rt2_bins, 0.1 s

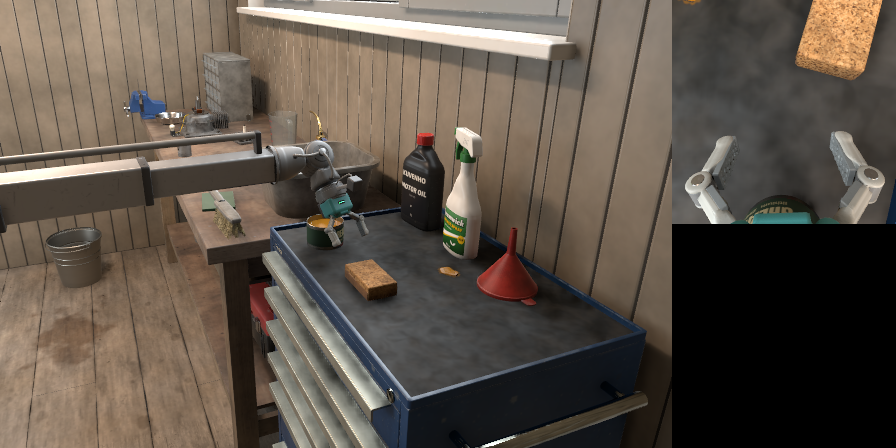R 121 983 40, 57 20 -79, 33 -94 -1, 70. Camera 1136 520 541, -85 36 -38, 39 92 0

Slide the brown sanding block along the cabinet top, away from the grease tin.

0 135 124 128 128 127 115 1
